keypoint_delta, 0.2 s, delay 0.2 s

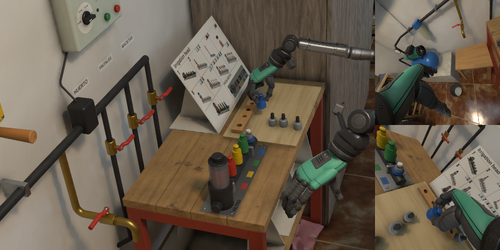R 138 1116 1865, -3 100 1, -100 -3 -9, 22, tips 15 29 124, 24 65 125, 6 66 125, -10 41 57, -22 41 51. L 178 895 1040, 0 100 0, 99 0 15, 96, tips 15 12 123, 21 -106 124, 4 -106 125, -13 -107 122, -28 -104 102. Base. Camera 1970, -6 54 84, 99 11 0

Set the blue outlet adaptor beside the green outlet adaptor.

R480481442481499507518500488t501517495i499491497m500491497r499501499l500501499 L500500500
